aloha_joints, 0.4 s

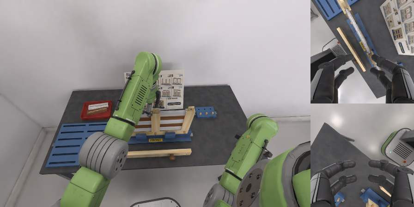R joints 46 -24 48 87 119 140 -47, 300 -460 920, -5 -11 -99, -58 82 -6, 25, tips 18 -20 131, 18 20 131, -18 20 130, -18 -20 131. L joints -29 12 79 20 123 143 -62, 519 -46 1079, 0 0 -100, 82 -58 0, 40, tips 18 28 146, 18 -28 147, -18 -28 147, -18 28 147. Torso joints 797. Base. Head -9 52. Camera 109 -7 1637, 61 -9 -78, -15 -99 0
[-0.515, 0.206, 1.378, 0.351, 2.153, 2.502, -1.089, 0.32, 0.018, 0.028, 0.146, 0.018, -0.028, 0.147, -0.018, -0.028, 0.147, -0.018, 0.028, 0.147, 0.802, -0.416, 0.838, 1.524, 2.082, 2.444, -0.825, 0.20, 0.018, -0.020, 0.131, 0.018, 0.020, 0.131, -0.018, 0.020, 0.130, -0.018, -0.020, 0.131, 0.797, 0.000, 0.000, 0.000, -0.149, 0.900]

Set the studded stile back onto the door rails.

[-0.514, 0.216, 1.367, 0.349, 2.156, 2.498, -1.088, 0.32, 0.018, 0.028, 0.146, 0.018, -0.028, 0.147, -0.018, -0.027, 0.147, -0.018, 0.028, 0.147, 0.799, -0.410, 0.836, 1.517, 2.081, 2.444, -0.823, 0.19, 0.018, -0.021, 0.130, 0.018, 0.020, 0.131, -0.018, 0.019, 0.131, -0.018, -0.020, 0.131, 0.797, -0.035, -0.095, 0.177, -0.150, 0.900]
